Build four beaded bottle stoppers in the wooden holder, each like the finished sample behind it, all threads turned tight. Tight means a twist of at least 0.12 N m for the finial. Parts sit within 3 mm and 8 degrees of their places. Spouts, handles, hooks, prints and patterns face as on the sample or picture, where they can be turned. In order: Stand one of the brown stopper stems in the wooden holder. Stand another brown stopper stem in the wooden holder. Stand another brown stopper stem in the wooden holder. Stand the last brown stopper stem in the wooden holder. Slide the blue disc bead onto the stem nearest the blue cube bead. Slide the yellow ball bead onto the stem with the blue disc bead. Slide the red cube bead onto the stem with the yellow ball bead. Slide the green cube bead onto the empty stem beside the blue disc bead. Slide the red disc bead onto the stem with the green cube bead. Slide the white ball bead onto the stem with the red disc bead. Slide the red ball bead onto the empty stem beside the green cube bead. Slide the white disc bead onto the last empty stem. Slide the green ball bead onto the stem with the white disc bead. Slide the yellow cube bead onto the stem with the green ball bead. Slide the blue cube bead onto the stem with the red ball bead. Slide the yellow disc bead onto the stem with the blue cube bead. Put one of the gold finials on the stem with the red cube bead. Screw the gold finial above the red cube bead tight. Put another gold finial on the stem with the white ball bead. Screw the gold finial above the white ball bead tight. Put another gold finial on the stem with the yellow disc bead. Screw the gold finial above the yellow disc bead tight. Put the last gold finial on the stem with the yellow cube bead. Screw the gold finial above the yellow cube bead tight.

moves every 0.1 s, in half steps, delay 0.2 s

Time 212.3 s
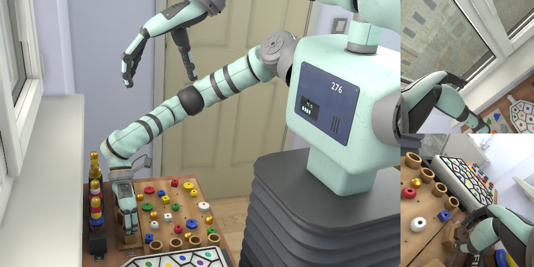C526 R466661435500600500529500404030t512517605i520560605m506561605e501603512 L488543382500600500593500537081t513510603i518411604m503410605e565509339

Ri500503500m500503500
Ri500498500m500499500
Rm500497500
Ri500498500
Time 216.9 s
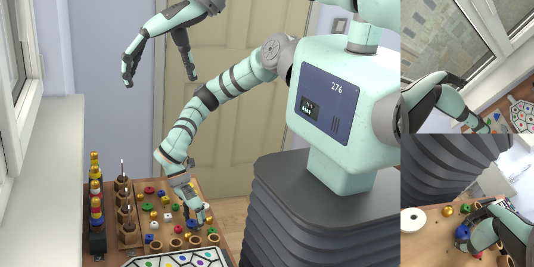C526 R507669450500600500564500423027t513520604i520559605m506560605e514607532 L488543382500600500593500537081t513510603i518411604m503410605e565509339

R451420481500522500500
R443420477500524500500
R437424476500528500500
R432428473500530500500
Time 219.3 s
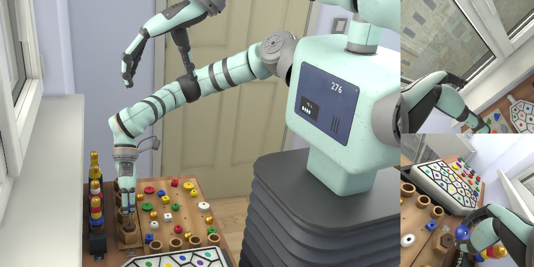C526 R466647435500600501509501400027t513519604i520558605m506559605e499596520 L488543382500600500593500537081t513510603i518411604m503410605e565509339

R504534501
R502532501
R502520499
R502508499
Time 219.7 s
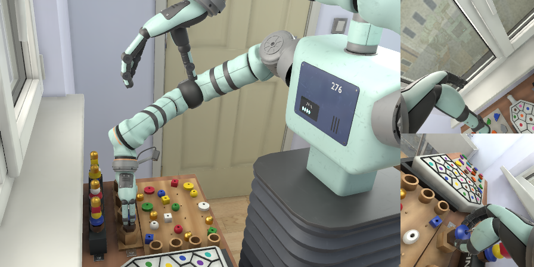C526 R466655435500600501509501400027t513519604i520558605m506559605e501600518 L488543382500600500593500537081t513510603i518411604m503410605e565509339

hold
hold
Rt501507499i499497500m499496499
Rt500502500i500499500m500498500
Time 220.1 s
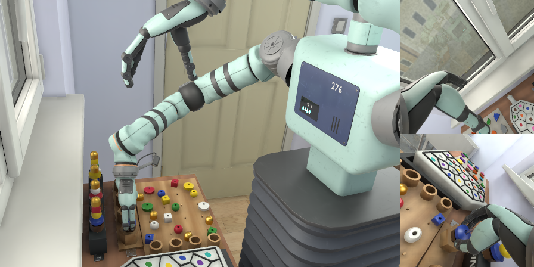C526 R466658435500600500509500400027t513519604i520558605m506559605e502601517 L488543382500600500593500537081t513510603i518411604m503410605e565509339

Rt500499500i500501500m500501500
Rt500499500i500501500
Rt500498500i500502500m500502500
Rt500498500i500503500m500503500
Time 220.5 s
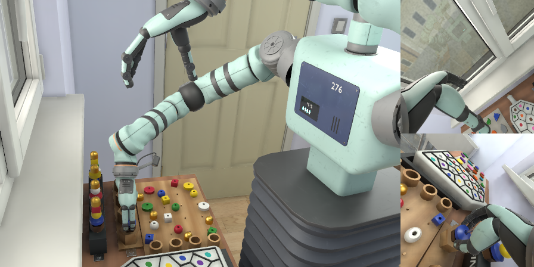C526 R466658435500600501509501400029t513518604i520559605m506560605e502601517 L488543382500600500593500537081t513510603i518411604m503410605e565509339

Rt500494500i500506500m500506500
Rt500495500i500506500
Rm500504500
hold
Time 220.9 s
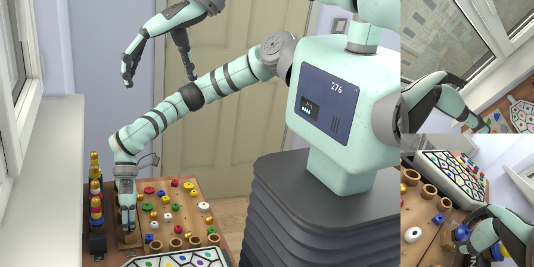C526 R466659435500600501509501400037t513514604i520564605m506564605e502601517 L488543382500600500593500537081t513510603i518411604m503410605e565509339

Ri500501500
hold
R502494501i500501500
R502484501
R502468499
R502446499
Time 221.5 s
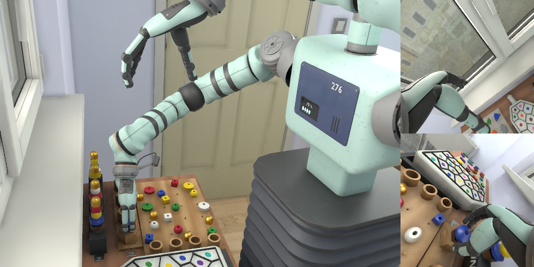C526 R466658435500600501509501400043t513512604i520567605m506567605e502601517 L488543382500600500593500537081t513510603i518411604m503410605e565509339

R504430501
R512434511500504500500
R524454526499508498500e507484540
R540482545499516498500e525498557
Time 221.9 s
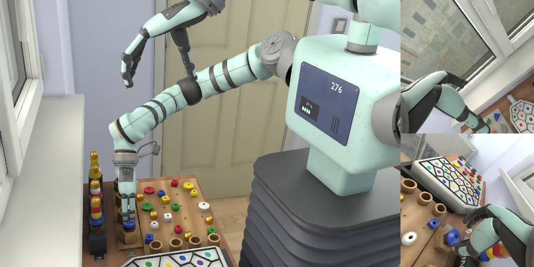C526 R466648435500600500509501400043t513512604i520567605m506567605e499596520 L488543382500600500593500537081t513510603i518411604m503410605e565509339

R550508561500522500500
R556534565500522500500
R555552563500522500500
R553560562500520500500
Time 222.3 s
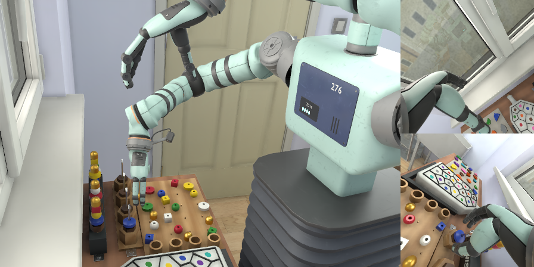C526 R475645446500600500495500400043t513512604i520567605m506567605e507595537 L488543382500600500593500537081t513510603i518411604m503410605e565509339

R552560560499520498500
R555550563499522498500
R559536570502524499500
R564516573502526499500e583492558
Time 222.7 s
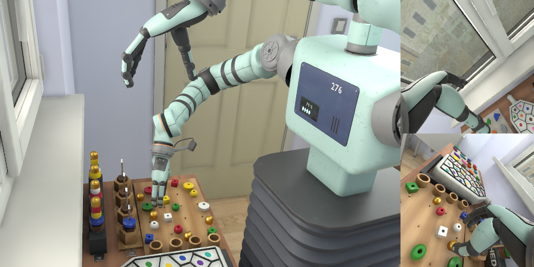C526 R487658460500600500478500402043t513512604i520567605m506567605e522598550 L488543382500600500593500537081t513510603i518411604m503410605e565509339

R564502573500526500500
R561498570501524502500
R555498561502522499500
R540498545502516499500
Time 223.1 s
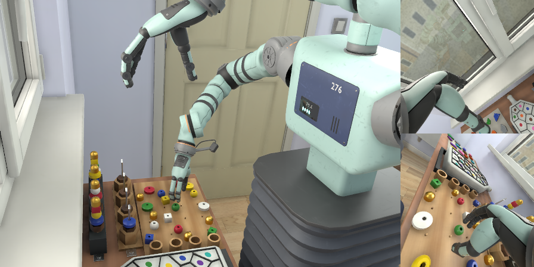C526 R499662475500600500462500408043t513512604i520567605m506567605e536595559 L488543382500600500593500537081t513510603i518411604m503410605e565509339

R524498526500510500500
R512498511
R505498503
hold
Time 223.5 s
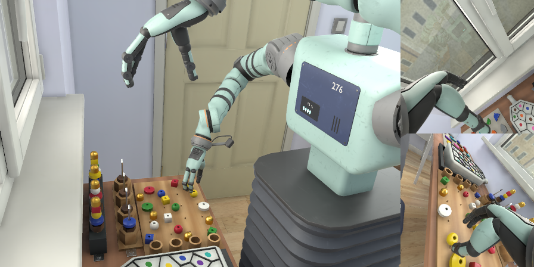C526 R508662485500600500451500413043t513512604i520567605m506567605e549590566 L488543382500600500593500537081t513510603i518411604m503410605e565509339

hold
R501510498t500504500i500495500m500496500
R501522498i500498500m500499500
R499526498t500502500m500499500
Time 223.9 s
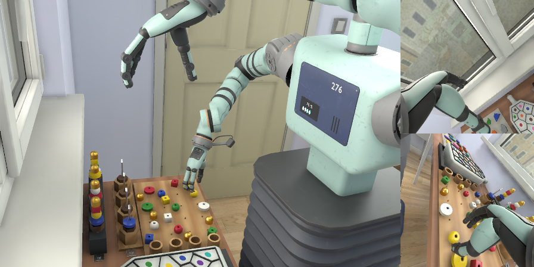C526 R508662486500600500450500413043t513512604i520567605m506567605e550591566 L488543382500600500593500537081t513510603i518411604m503410605e565509339

R501526498t500501500i500499500m500499500
R502522499t500505500i499497500m500497500
R502514499t500501500i499500500m500500501
Rt500505500i500498500m500498500
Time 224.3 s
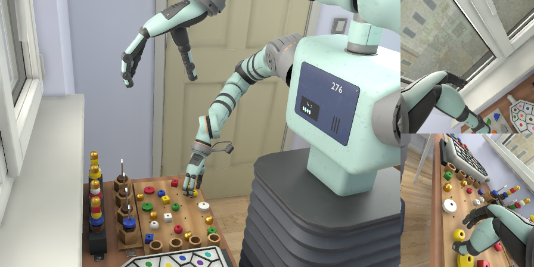C526 R508668485500600500450500413038t513514604i520565605m506565605e550594565 L488543382500600500593500537081t513510603i518411604m503410605e565509339

R502498499t500499500i501500500m500499500
hold
hold
Rt500504500i500495500m500495500
Ri500490500
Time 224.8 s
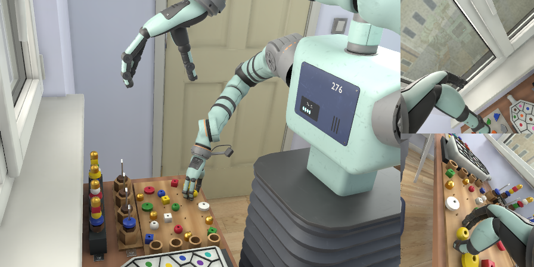C526 R508670485500600500450500413034t513517604i520563605m506563605e550595564 L488543382500600500593500537081t513510603i518411604m503410605e565509339

Ri500495500m500495500
Rt500504500i499495500m500495500
Rt499504500i499497500m500495500
Rt499504500i500497500
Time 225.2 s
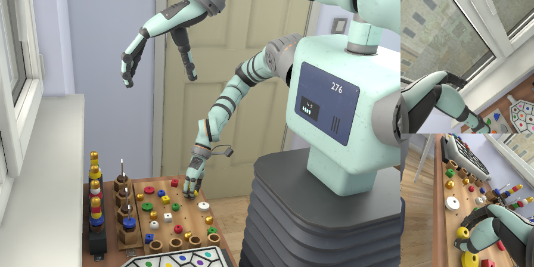C526 R508670486500600500450500413024t513520604i520556605m506557605e550595564 L488543382500600500593500537081t513510603i518411604m503410605e565509339

Rt500501500i500499500m500499500
Rt501506498i500498499m500498499
Rt501510497i499496499m500496498
Rt501511497
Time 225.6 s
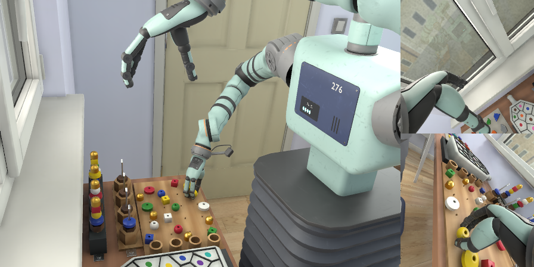C526 R508670486500600500450500413021t513521605i520554605m506555605e550595564 L488543382500600500593500537081t513510603i518411604m503410605e565509339

R502490499i499494499m499495498
R502478499
R495458491i499494498
R485434477500498500500
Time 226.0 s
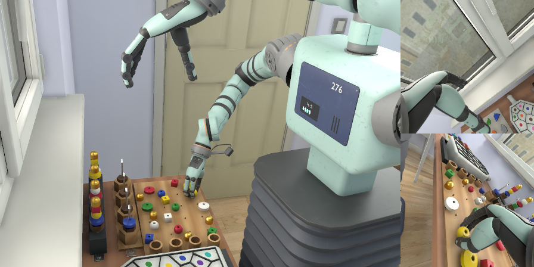C526 R508669486500600500450500413018t513523604i520554605m505554605e550595564 L488543382500600500593500537081t513510603i518411604m503410605e565509339

R474422466500494500500
R466422453500492500500
R459426445500492500500
R454432440500492500500
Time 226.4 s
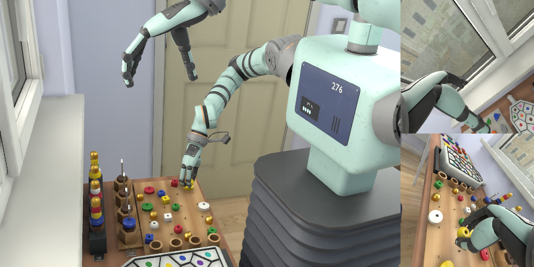C526 R503655480500600500453500412018t513523604i520554605m505554605e544590565 L488543382500600500593500537081t513510603i518411604m503410605e565509339

R449444436500490500500
R445460430500490500500e428526444
R442476427498490501500
R441490423498488501500
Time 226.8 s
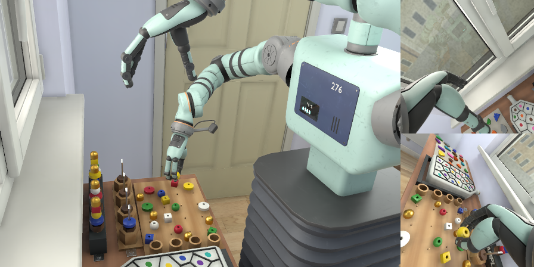C526 R492642466500600501459501409018t513523604i520554605m505554605e527590558 L488543382500600500593500537081t513510603i518411604m503410605e565509339

R441496423501488502500
R439496424501488502500
R442496427498490501500
R448496434498492501500
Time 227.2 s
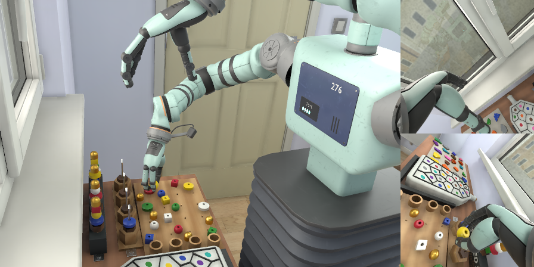C526 R476640447501600501469501405018t513523604i520554605m505554605e509597537 L488543382500600500593500537081t513510603i518411604m503410605e565509339

R461498449499492502500
R476498467
R489498484501498502500
R496498495
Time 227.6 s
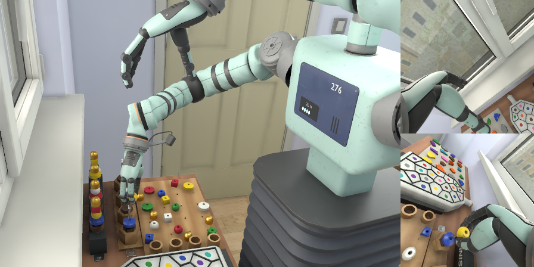C526 R467640436501600500474500403018t513523604i520554605m505554605e502598524 L488543382500600500593500537081t513510603i518411604m503410605e565509339

hold
R502496501
hold
R502500501
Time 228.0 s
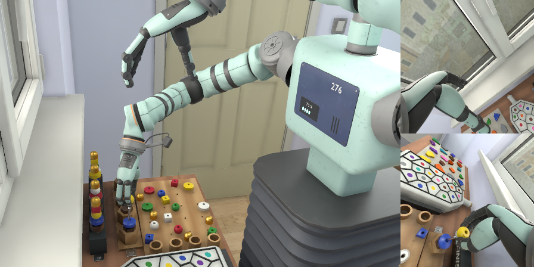C526 R466640435500600501474501403018t513523604i520554605m505554605e501598523 L488543382500600500593500537081t513510603i518411604m503410605e565509339

R502504501
R502508501
R502512501
R502516499
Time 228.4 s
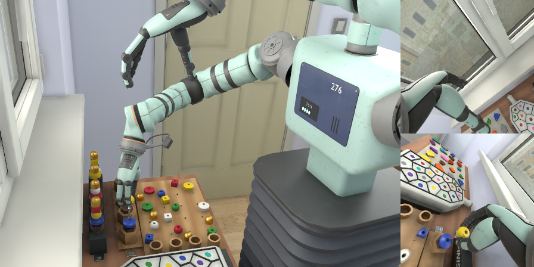C526 R466641435500600501474501403018t513523604i520554605m505554605e502598523 L488543382500600500593500537081t513510603i518411604m503410605e565509339

R502518499
R502520499
R502526499
R502530501
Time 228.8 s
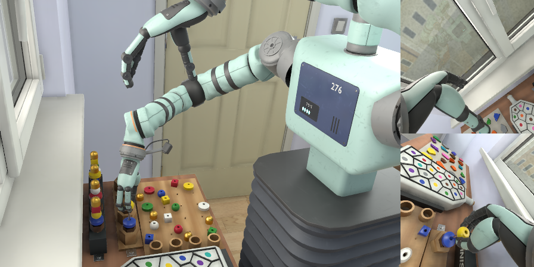C526 R466646435500600501474501403018t513523604i520554605m505554605e503601523 L488543382500600500593500537081t513510603i518411604m503410605e565509339

R502530501
R504524499
R502512499
R502504499
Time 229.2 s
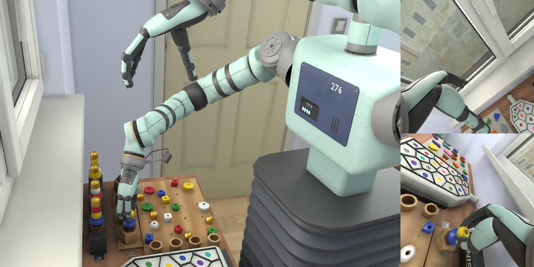C526 R466653435500600500474501403018t513523604i520554605m505554605e505604522 L488543382500600500593500537081t513510603i518411604m503410605e565509339

hold
hold
Rt500508498i499496499m501497499
Rt500503500i500499500m500499500
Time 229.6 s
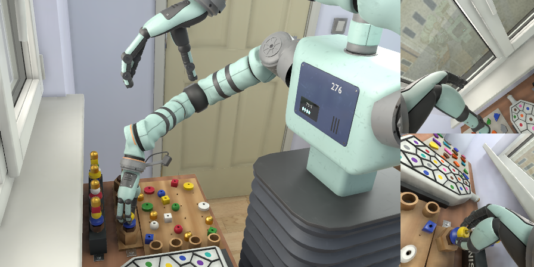C526 R466654435500600501474501403018t513523604i520553605m505554605e505604521 L488543382500600500593500537081t513510603i518411604m503410605e565509339

Rt500499500i500501500m500501500
Rt500499500i500501500m499501500
Rt500498500i500502500m500502500
Rt500498500i500503500m500503500
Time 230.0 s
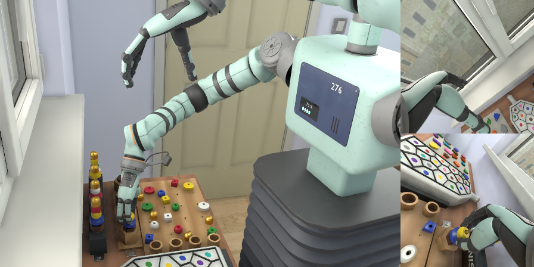C526 R466654435500600501474501403021t513521604i520555605m505555605e505604521 L488543382500600500593500537081t513510603i518411604m503410605e565509339

Rt500495500i500507500m500506500
Rt500495500i500507500m500507500
hold
Rm501503500
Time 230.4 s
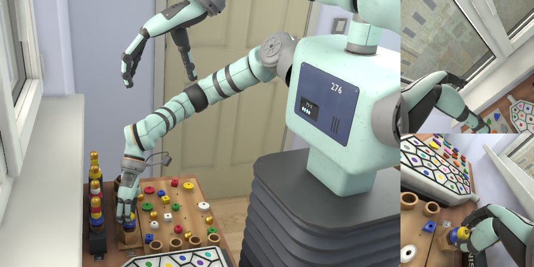C526 R466654435500600501474501403030t512518604i520561605m505561605e505604521 L488543382500600500593500537081t513510603i518411604m503410605e565509339

Ri500501500
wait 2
R502496501t500499500
R502494501
R502482499e499500498
R502468499
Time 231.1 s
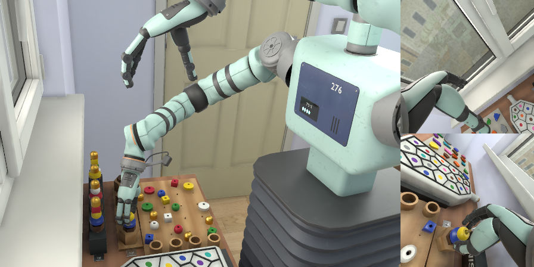C526 R466654435500600501474501403035t512516604i520563605m506563605e505604522 L488543382500600500593500537081t513510603i518411604m503410605e565509339

R502450499
R503438503
R509450518
R516472535
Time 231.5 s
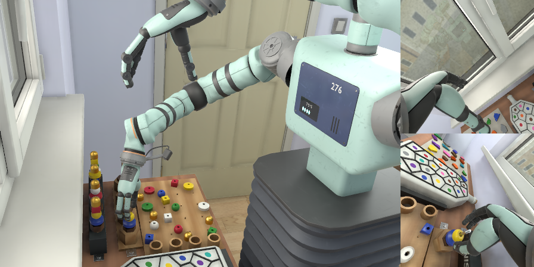C526 R466646435500600500474500403036t512515604i520563605m506563605e503600523 L488543382500600500593500537081t513510603i518411604m503410605e565509339

R525492559
R535506579
R539526585
R536544583
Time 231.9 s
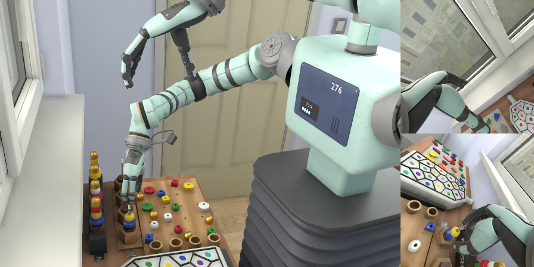C526 R470641445500600500474500403036t512515604i520563605m506563605e508597536 L488543382500600500593500537081t513510603i518411604m503410605e565509339

R533558578
R531564572
R534560576e558504544
R536546583
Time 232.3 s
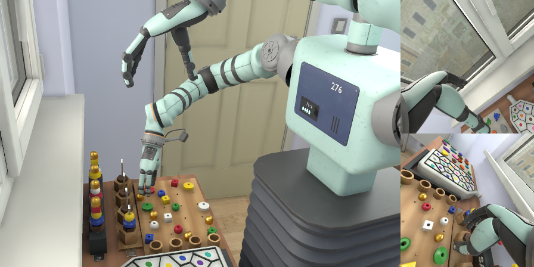C526 R477650461500600500474500403036t512515604i520563605m506563605e517596546 L488543382500600500593500537081t513510603i518411604m503410605e565509339

R540526589
R540508590
R539500587
R534498578
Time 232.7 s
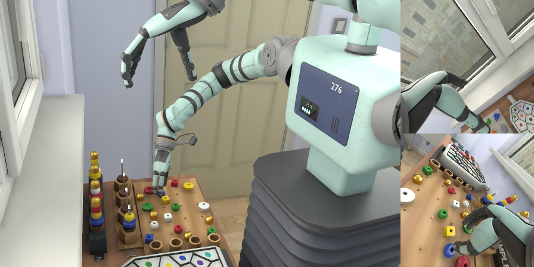C526 R484661480500600500474500403036t512515604i520563605m506563605e530593557 L488543382500600500593500537081t513510603i518411604m503410605e565509339

R526496555
R516496533
R508498514
hold
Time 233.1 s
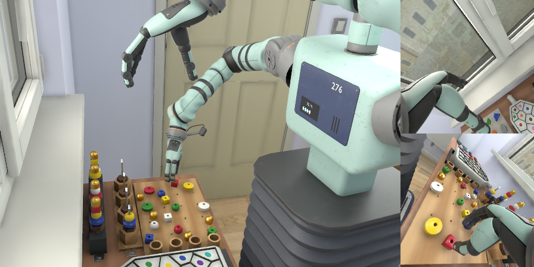C526 R492661497500600500474500403036t512515604i520563605m506563605e539581567 L488543382500600500593500537081t513510603i518411604m503410605e565509339

hold
R502496499
R502498499t500502500i500498500m500498500
R504510499500498500500t501504500
R503520497t500502500i500499500
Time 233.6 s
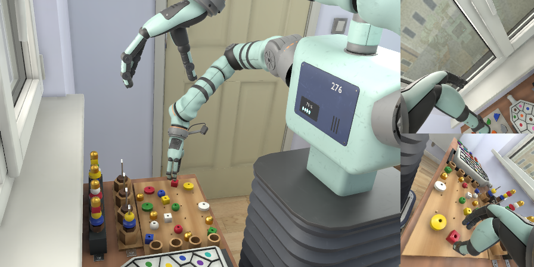C526 R492661499500600500474501403036t512515604i520563605m506563605e539581567 L488543382500600500593500537081t513510603i518411604m503410605e565509339

R501526498
R502526499
R502520499
R502512499
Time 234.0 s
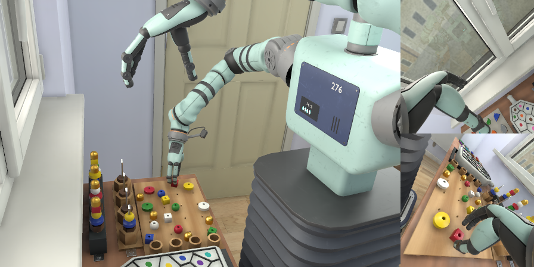C526 R492666498500600500475500403032t513517604i520562605m506562605e539585566 L488543382500600500593500537081t513510603i518411604m503410605e565509339

R502504499
hold
hold
Rt500504500i500495500m500495500
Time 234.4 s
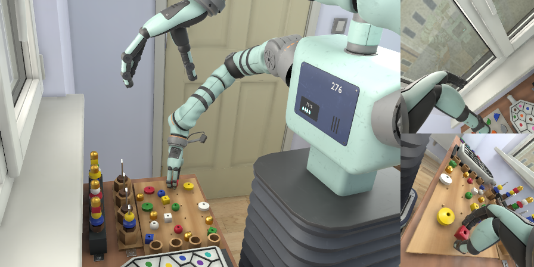C526 R492669498500600500475500403032t512517604i520562605m506562605e540588565 L488543382500600500593500537081t513510603i518411604m503410605e565509339

hold
Rt500504500i500495500m500495500
Rt500504500i500495500m500495500
Rt500504500i500495500m500495500
Rt500504500
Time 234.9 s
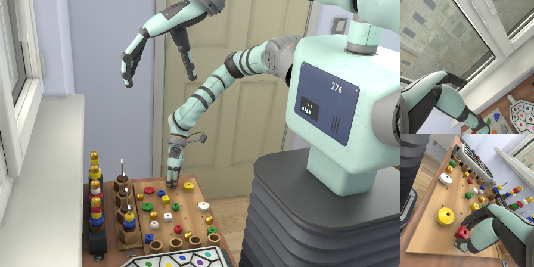C526 R492669498500600500475501403023t513521604i520557605m506556605e540588565 L488543382500600500593500537081t513510603i518411604m503410605e565509339

Rt500501500i500499500m500499500
Rt501505498i500498499m500499499
Rt501509497i499496498m500497498
Rt501511497m500496498
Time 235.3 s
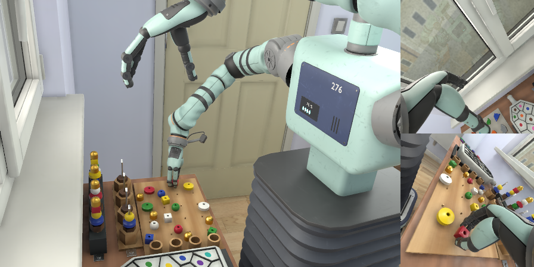C526 R492669498500600500475501403019t513522605i520554606m506554605e540588565 L488543382500600500593500537081t513510603i518411604m503410605e565509339

R501490498i499495499m499495499
R501478498500498500500m499495499
R499456488500496500500
R492432473500492500500m500495498
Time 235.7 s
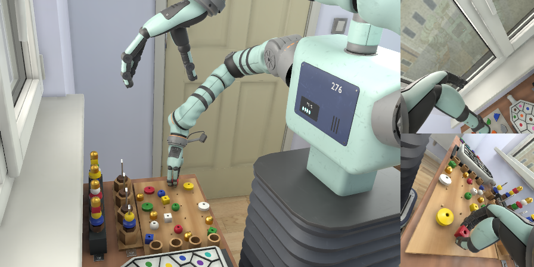C526 R492668498500600500475501403017t513524604i520554605m505553605e540587565 L488543382500600500593500537081t513510603i518411604m503410605e565509339

R486418456500486500500
R477418442500480500500
R474424430500478500500
R472432425500476500500
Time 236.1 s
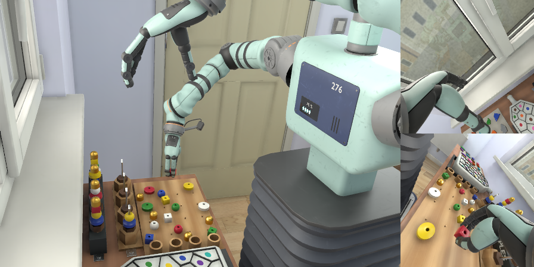C526 R488652489500600501486501401017t513524604i520553605m505553605e532579564 L488543382500600500593500537081t513510603i518411604m503410605e565509339

R469446419498474501500
R465464412498472499500
R463480407499470498500
R465490404500470500500
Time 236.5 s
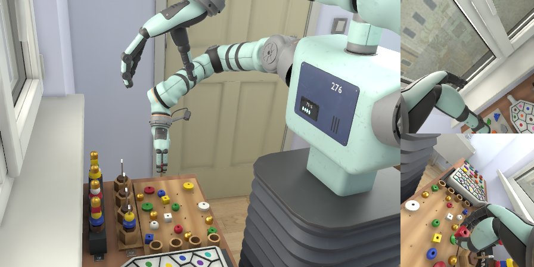C526 R481640472501600500506500400017t513524604i520553605m505553605e517584554 L488543382500600500593500537081t513510603i518411604m503410605e565509339

R465496404499470502500
R465496406499470502500
R466496410499472502500
R468496416501474502500
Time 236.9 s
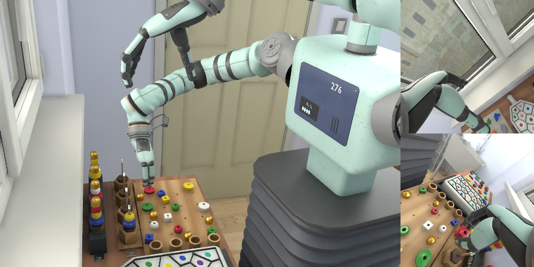C526 R473640453501600500526500404017t513524604i520553605m505553605e506590538 L488543382500600500593500537081t513510603i518411604m503410605e565509339

R475496432501478502500
R486496456498486501500
R496496478498494501500
R500496494
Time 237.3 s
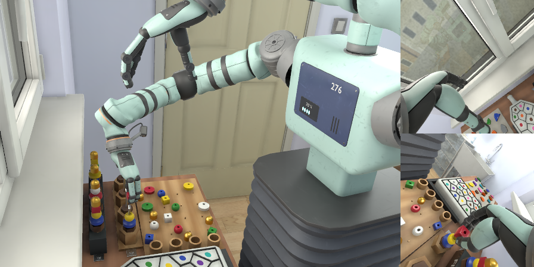C526 R467640436501600500544500410017t513524604i520553605m505553605e496592517 L488543382500600500593500537081t513510603i518411604m503410605e565509339

R502498501501500502500
R502498501t500509498
hold
R500500500
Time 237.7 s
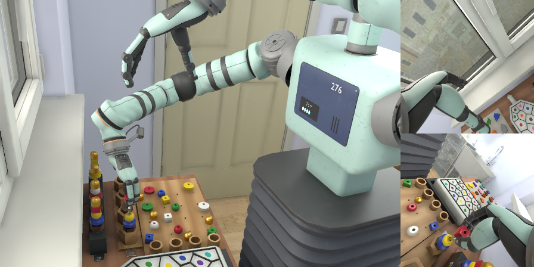C526 R466640435500600500546500411017t513524604i520553605m505553605e495592513 L488543382500600500593500537081t513510603i518411604m503410605e565509339

R501504502500502500500
R501508502500504500500
R502512501
R502514501
